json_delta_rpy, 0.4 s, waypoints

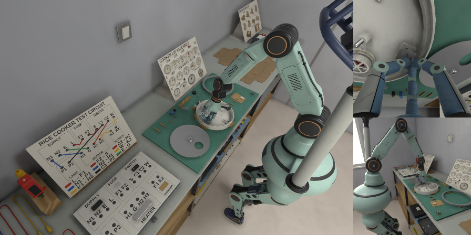R 431 58 61, 9 18 -98, 0 98 18, 2, tips 0 -13 146, 6 3 145, -6 4 145. Base. Camera 99 831 967, 39 -54 -74, -79 -62 4

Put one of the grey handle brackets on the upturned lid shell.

{"arm": {"position": {"x": 0.2, "y": 0.1, "z": -2.1}, "rotation": {"roll": 0.0, "pitch": 0.0, "yaw": -0.1}, "grip": 0.00, "thumb": {"thumb_x": 0.0, "thumb_y": 7.5, "thumb_z": -3.4}, "index": {"index_x": -9.7, "index_y": -4.9, "index_z": -6.3}, "middle": {"middle_x": 9.9, "middle_y": -5.3, "middle_z": -6.1}}, "base": {"forward": -0.1, "left": -0.1, "turn_left": 0.0}}
